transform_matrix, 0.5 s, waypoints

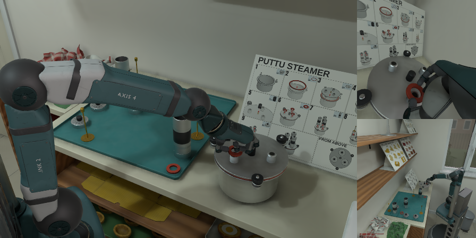R 533 -35 140, 12 24 -96, 89 -46 0, 20, tips 16 22 107, 17 70 108, 6 43 70. Base. Camera 60 -690 781, 35 75 -56, 90 -43 -2
matrix: 0.447 0.886 0.125 0.533 0.852 -0.464 0.243 -0.035 0.273 -0.002 -0.962 0.140; gripper: 0.020; thumb: 0.016 0.022 0.107; index: 0.017 0.070 0.108; middle: 0.006 0.043 0.070
base: 0.000 0.000 0.000

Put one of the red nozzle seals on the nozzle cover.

matrix: 0.446 0.886 0.128 0.533 0.853 -0.464 0.240 -0.037 0.272 0.002 -0.962 0.136; gripper: 0.018; thumb: 0.016 0.022 0.106; index: 0.017 0.069 0.107; middle: 0.006 0.043 0.071
